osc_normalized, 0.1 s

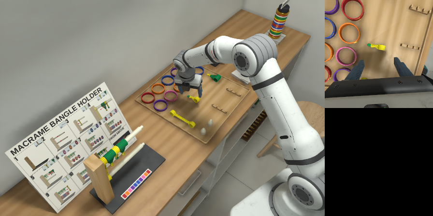R 675 -52 94, 0 -25 -97, -82 -55 14, 79. Base. Camera 15 547 1015, 54 -36 -76, -56 -83 0

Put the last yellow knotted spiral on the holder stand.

[0.026, -0.043, -0.038, 0.069, -0.010, -0.089, -0.43, 0.000, 0.000, 0.000]
